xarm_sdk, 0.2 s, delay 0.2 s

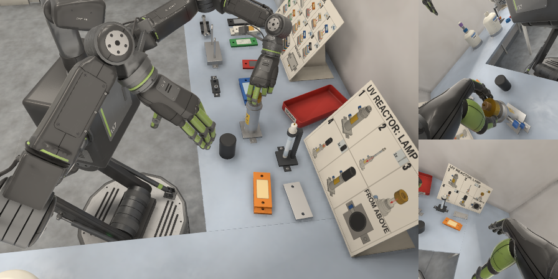R 359 -169 416, 0 0 -100, 100 0 0, 96, tips 15 -12 123, 21 106 124, 4 106 125, -13 107 122, -28 104 102. L 471 219 174, -1 0 -100, 13 99 0, 34, tips 15 -21 124, 24 -70 126, 6 -71 125, -9 -41 57, -21 -41 52. Base. Camera 524 -582 937, -16 60 -78, 97 25 0
right.set_servo_cartesian([359.1, -169.3, 415.9, -179.9, 0.0, 90.0])
right.set_gripper_position(850)
right.move_thumb(14.9, -12.0, 123.1)
right.move_index(21.1, 105.7, 124.2)
right.move_middle(3.9, 106.3, 125.3)
right.move_ring(-12.5, 106.7, 121.6)
right.move_little(-28.2, 104.4, 102.2)
left.set_servo_cartesian([470.6, 219.0, 173.6, -179.8, -0.4, 172.3])
left.set_gripper_position(302)
left.move_thumb(14.7, -21.3, 124.3)
left.move_index(24.4, -70.0, 125.6)
left.move_middle(6.3, -70.9, 125.4)
left.move_ring(-9.5, -40.6, 57.0)
left.move_little(-21.5, -41.0, 52.0)
base.move(0.0, 0.0, 0.0)

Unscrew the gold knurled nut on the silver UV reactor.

right.set_servo_cartesian([359.0, -169.5, 416.0, -180.0, 0.1, 90.0])
left.set_servo_cartesian([470.4, 218.6, 172.5, -179.4, -0.7, 217.6])
left.set_gripper_position(164)
left.move_thumb(17.7, -46.4, 117.2)
left.move_index(22.2, -56.8, 122.4)
left.move_middle(5.8, -57.5, 121.1)
left.move_ring(-10.6, -42.8, 55.9)
left.move_little(-21.4, -41.7, 51.4)
